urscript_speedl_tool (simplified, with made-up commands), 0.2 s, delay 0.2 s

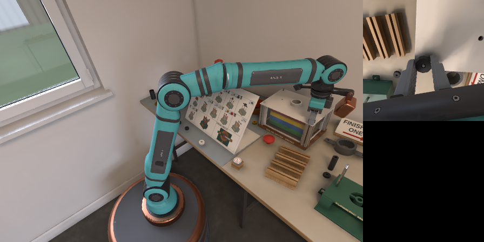R 466 584 666, 0 100 0, 60 0 80, 24. Base. Camera 754, -9 60 79, 99 15 0

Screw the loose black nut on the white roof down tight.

speedl(in_tool([0.000, 0.000, 0.000, 0.00, 0.00, 0.02]), a=5)
rq_move(212)
set_base([0.000, 0.000, 0.00])
